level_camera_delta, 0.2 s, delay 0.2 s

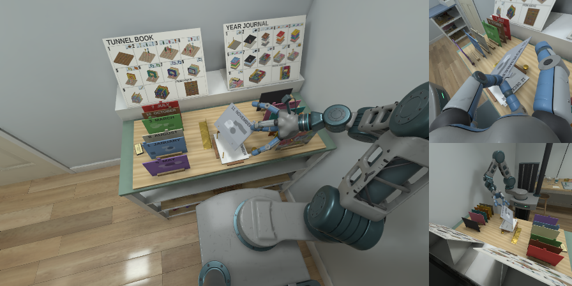R 160 544 408, -81 52 26, 59 74 33, 0, tips 0 -7 156, 97 0 155, 0 8 156, -97 0 156. Base. Head -10 58. Camera 742, 0 85 53, 100 0 0

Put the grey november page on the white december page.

R497542478481515537500t500521486m500468475r500500500
